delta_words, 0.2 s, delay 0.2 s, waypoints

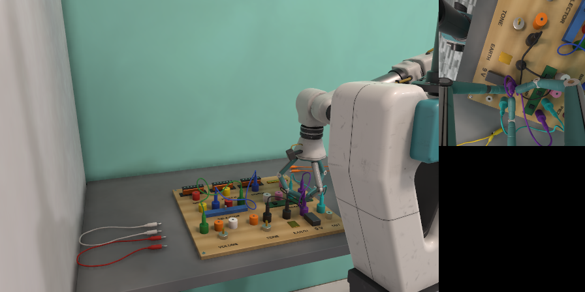R 238 474 894, -2 100 -1, -17 1 98, 17, tips 0 -14 167, 13 7 167, -13 7 168. Base. Camera 516, 0 31 95, 100 1 0

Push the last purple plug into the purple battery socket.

R right 1 up 1 near 1 tipright 1 open 1t500500500i500500500m500500500 B500500500
